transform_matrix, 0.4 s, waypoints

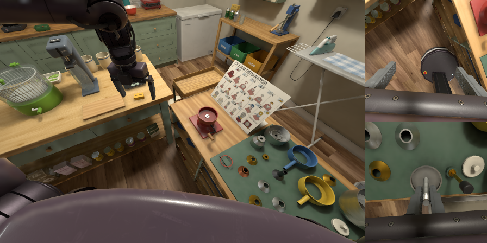R 63 -567 107, 0 0 -100, 57 -82 0, 13. L 461 220 374, 0 0 -100, 0 -100 0, 110. Base. Camera 125 6 693, 58 7 -81, 12 -99 0
right matrix: 0.819 0.574 0.001 0.063 0.574 -0.819 -0.005 -0.567 -0.002 0.005 -1.000 0.107; gripper: 0.013
left matrix: 1.000 0.000 -0.003 0.461 0.000 -1.000 0.002 0.220 -0.003 -0.002 -1.000 0.374; gripper: 0.110
base: 0.000 0.000 0.000

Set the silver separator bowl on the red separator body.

right matrix: 0.819 0.573 0.001 0.186 0.573 -0.819 -0.004 -0.465 -0.002 0.004 -1.000 0.132; gripper: 0.007
left matrix: 1.000 0.000 -0.002 0.462 0.000 -1.000 0.000 0.221 -0.002 0.000 -1.000 0.374
